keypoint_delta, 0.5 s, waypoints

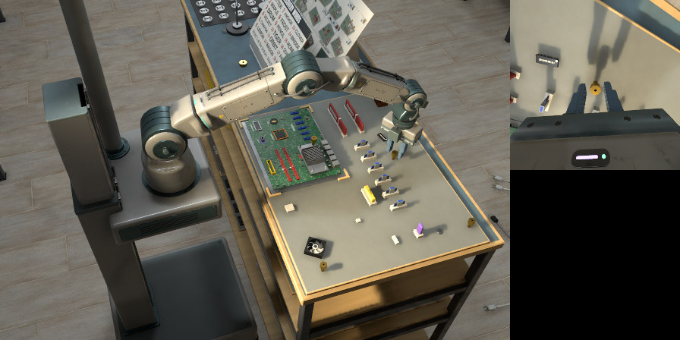R 426 1212 1141, 0 100 0, 74 -1 -67, 30. Base. Camera 1257, 0 75 66, 100 1 0

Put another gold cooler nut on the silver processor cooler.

R500500499513500488485500514 B500500500
